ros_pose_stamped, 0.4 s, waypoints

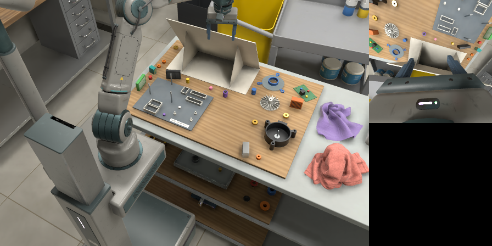R 614 -143 313, 0 0 -100, -38 93 0, 86. Base. Camera -474 -606 1180, 55 33 -77, 48 -88 -3
pose: {position: {x: 0.6142, y: -0.1428, z: 0.3126}, orientation: {x: -0.193, y: 0.981, z: 0.002, w: 0.003}}
gripper: {position: 0.0862}
base: {forward: 0.0000, left: 0.0000, turn_left: 0.000}

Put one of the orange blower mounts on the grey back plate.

pose: {position: {x: 0.5265, y: -0.2402, z: 0.2397}, orientation: {x: -0.272, y: 0.962, z: 0.000, w: 0.002}}
gripper: {position: 0.0342}
base: {forward: 0.0002, left: 0.0000, turn_left: 0.000}
